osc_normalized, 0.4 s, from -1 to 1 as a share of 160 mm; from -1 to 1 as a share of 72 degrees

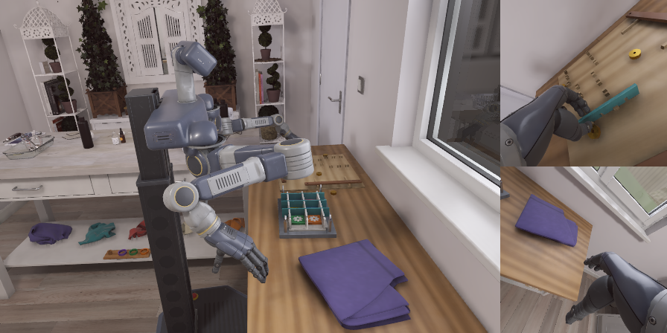R 140 -525 202, 0 0 -100, 96 -27 0, 96, tips 15 -12 123, 21 106 124, 4 106 125, -13 107 122, -28 104 102. L 560 533 47, 0 0 -100, -99 13 0, 15, tips 15 -32 124, 24 -62 125, 7 -62 125, -10 -40 66, -21 -39 59. Base. Camera 113 -1178 755, 10 91 -40, 99 -13 -5

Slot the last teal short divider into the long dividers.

[0.000, 0.000, 0.000, 0.000, 0.000, 0.000, -1.00, 0.000, 0.000, 0.000, 0.000, 0.000, 0.000, 0.000, 0.000, 0.000, 0.000, 0.000, 0.000, 0.000, 0.000, 0.000, -0.003, 0.000, -0.023, 0.000, 0.000, 0.000, 0.71, 0.000, -0.013, 0.000, 0.000, 0.009, 0.001, 0.000, 0.013, 0.000, 0.000, 0.000, 0.000, 0.000, 0.000, 0.000, 0.000, 0.000, 0.000]
